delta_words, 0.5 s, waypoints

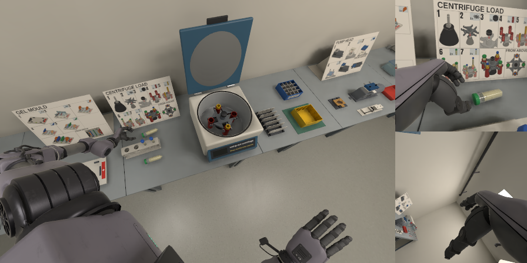R 393 537 -80, 90 24 35, 1 -83 56, 96, tips 15 -12 123, 26 105 124, 5 106 125, -16 106 122, -40 102 103. L -433 849 386, 55 78 28, 46 0 -89, 47, tips 15 -16 124, 23 -78 126, 5 -78 125, -11 -40 66, -27 -38 59. Base. Camera 930, 0 90 43, 100 0 0

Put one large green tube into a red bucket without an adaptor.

R right 1i500500500r500500500 L right 34 down 48 away 16 tipaway 0 close 3t500498500i500502500m500502500r500500500l500500499 B500500500
